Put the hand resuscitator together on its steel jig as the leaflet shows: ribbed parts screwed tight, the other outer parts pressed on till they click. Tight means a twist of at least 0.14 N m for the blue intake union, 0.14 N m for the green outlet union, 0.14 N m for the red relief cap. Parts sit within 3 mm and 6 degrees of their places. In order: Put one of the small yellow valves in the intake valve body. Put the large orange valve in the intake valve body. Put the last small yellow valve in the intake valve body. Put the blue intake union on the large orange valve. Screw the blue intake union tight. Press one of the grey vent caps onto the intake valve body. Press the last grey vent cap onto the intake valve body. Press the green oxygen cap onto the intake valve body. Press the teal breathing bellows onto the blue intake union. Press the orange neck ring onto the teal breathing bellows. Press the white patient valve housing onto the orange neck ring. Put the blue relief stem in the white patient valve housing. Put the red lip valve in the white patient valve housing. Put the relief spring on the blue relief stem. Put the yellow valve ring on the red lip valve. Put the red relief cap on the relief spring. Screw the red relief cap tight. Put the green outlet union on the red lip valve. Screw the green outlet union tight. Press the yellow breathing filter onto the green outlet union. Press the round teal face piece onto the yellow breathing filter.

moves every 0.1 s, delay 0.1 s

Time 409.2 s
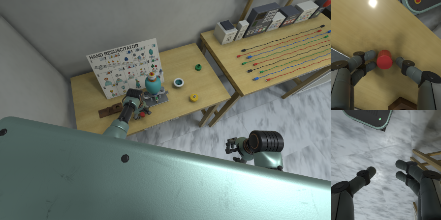C565 R577672274500600500479500598036t500473646i512525647m488526647e572620195 L461715340500600500440500420035t500526646i512474646m488475646e446626268

L500499500
hold
L500500500
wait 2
Lt500495499i500503500m500504500
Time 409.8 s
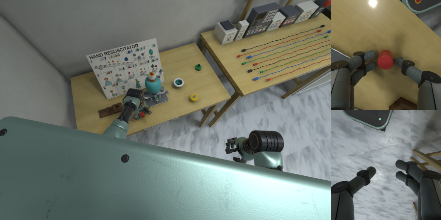C565 R577672274500600500479500598036t500473646i512525647m488526647e572620195 L462715340500600500440500420035t500526646i512474646m488475646e446626268

Lt500494499i500504500m500505500
hold
Lt500495500i500504500m500505500
Lt500496500i500504500m500505500
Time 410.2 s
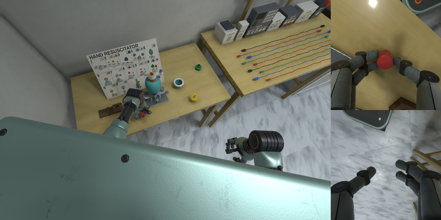C565 R577672274500600500479500598036t500473646i512525647m488526647e572620195 L462715340500600500440500420026t500521645i512478646m488479646e446626268

Lt500496500i500504500m500505500
Lt500501500i500504500m500499500
Lt500494498i500503499m500504498
Lt500483493i500511496m500513495
